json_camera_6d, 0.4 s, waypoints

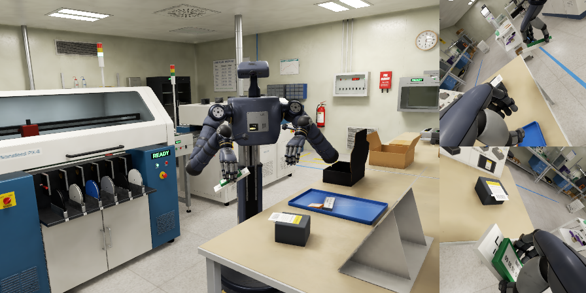R 57 141 1476, 3 98 20, 15 19 -97, 50, tips 16 15 124, 20 83 125, 4 79 125, -12 74 122, -27 88 110. L 349 75 1564, -4 100 8, 59 -4 80, 30, tips 15 -24 124, 21 -69 125, 4 -70 125, -12 -69 122, -28 -72 109. Base. Camera 1428, -3 -98 -19
{"right": {"position": [0.057, 0.141, 1.476], "rotation": [0.988, -0.058, 0.142, 0.151, 0.191, -0.970], "gripper": 0.050, "thumb": [0.016, 0.015, 0.124], "index": [0.020, 0.083, 0.125], "middle": [0.004, 0.079, 0.125], "ring": [-0.012, 0.074, 0.122], "little": [-0.027, 0.088, 0.110]}, "left": {"position": [0.349, 0.075, 1.564], "rotation": [-0.804, -0.083, 0.588, 0.592, -0.038, 0.805], "gripper": 0.030, "thumb": [0.015, -0.024, 0.124], "index": [0.021, -0.069, 0.125], "middle": [0.004, -0.070, 0.125], "ring": [-0.012, -0.069, 0.122], "little": [-0.028, -0.072, 0.109]}, "base": [0.000, 0.000, 0.000]}

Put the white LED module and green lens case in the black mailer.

{"right": {"position": [0.057, 0.140, 1.476], "rotation": [0.988, -0.058, 0.142, 0.151, 0.190, -0.970], "gripper": 0.036, "thumb": [0.017, 0.039, 0.119], "index": [0.020, 0.065, 0.122], "middle": [0.004, 0.074, 0.124], "ring": [-0.012, 0.073, 0.121], "little": [-0.027, 0.089, 0.110]}, "left": {"position": [0.348, 0.075, 1.564], "rotation": [-0.804, -0.083, 0.588, 0.592, -0.038, 0.805], "gripper": 0.030, "thumb": [0.015, -0.024, 0.124], "index": [0.021, -0.069, 0.125], "middle": [0.004, -0.070, 0.125], "ring": [-0.012, -0.070, 0.121], "little": [-0.028, -0.072, 0.109]}, "base": [0.000, 0.000, -0.016]}
